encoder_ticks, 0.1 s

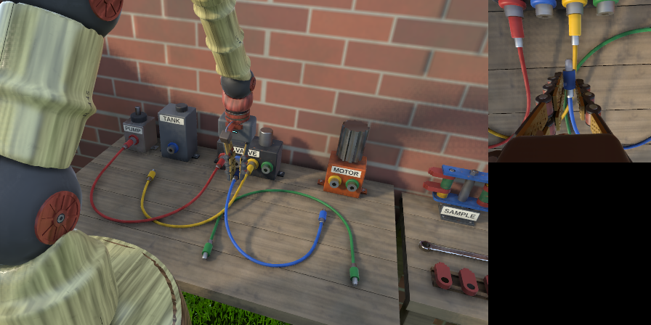R joints 4 33 30 83 0 30 -5, 654 -43 96, 6 0 -100, 1 -100 0, 18. Torso joints 352. Base. Camera -181 -309 693, 81 24 -54, 31 -95 4
2094,2424,2386,2997,2052,2391,1991,18,352,0,0,2048

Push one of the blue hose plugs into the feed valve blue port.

2058,2476,2370,2942,2052,2409,2026,9,352,0,0,2048
